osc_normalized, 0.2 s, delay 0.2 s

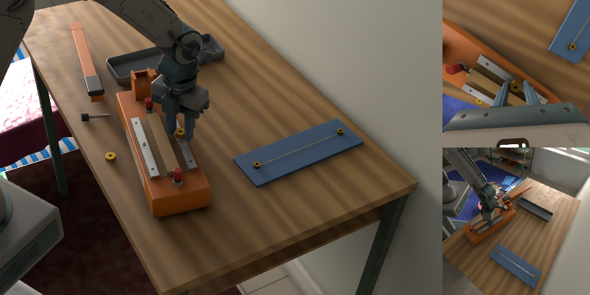R 451 -225 89, 1 0 -100, 2 -100 0, 31. Base. Camera -327 -757 909, 64 36 -68, 52 -86 4

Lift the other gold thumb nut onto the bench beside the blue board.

[0.003, -0.001, 0.000, 0.001, -0.002, -0.323, 0.99, 0.000, 0.000, 0.000]
